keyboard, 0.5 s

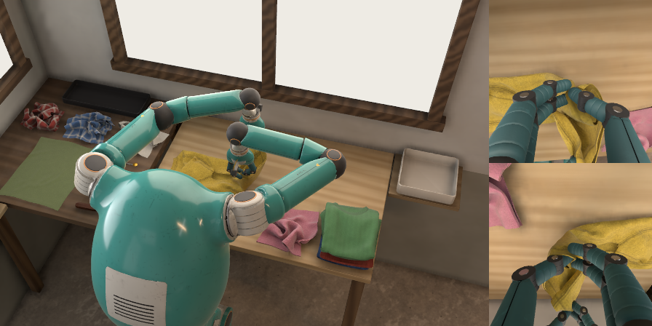R -41 1503 1275, 3 99 14, -97 0 24, 0, tips 0 -5 142, 12 5 143, -12 6 145. L 2 1502 1417, 6 99 9, 91 -2 -42, 0, tips 0 6 142, 12 -7 145, -12 -8 145. Base. Camera 2407, -2 75 66, 100 2 0

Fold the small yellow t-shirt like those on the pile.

R> a60 r20 w7 k1 q3 l3 L> a54 r20 w24 k3 e3 l2
